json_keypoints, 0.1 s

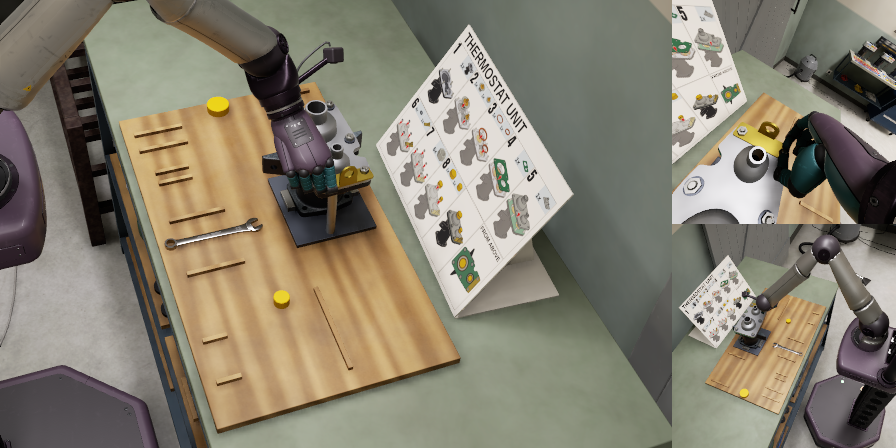R 578 -51 981, 21 1 -98, 6 -100 0, 1, tips 17 35 106, 18 58 108, 6 43 71, -10 40 62, -21 40 56. Base. Camera 175 -1045 2104, 26 61 -75, 94 -35 5
{"arm": {"points": [552.7, -52.2, 1097.8, 577.6, -40.2, 980.5, 578.9, -61.4, 980.5], "thumb": [17.5, 34.7, 106.1], "index": [18.4, 58.5, 107.8], "middle": [6.5, 43.4, 70.6], "ring": [-9.9, 40.3, 62.4], "little": [-20.9, 39.6, 56.2]}, "base": [0.0, 0.0, 0.000]}

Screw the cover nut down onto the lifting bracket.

{"arm": {"points": [552.1, -52.1, 1097.0, 577.2, -40.7, 979.8, 578.2, -61.2, 979.8], "thumb": [20.8, 55.6, 93.1], "index": [22.7, 38.4, 94.8], "middle": [6.5, 43.4, 67.6], "ring": [-9.9, 40.3, 59.7], "little": [-20.2, 39.7, 55.0]}, "base": [-0.1, 0.1, 0.000]}
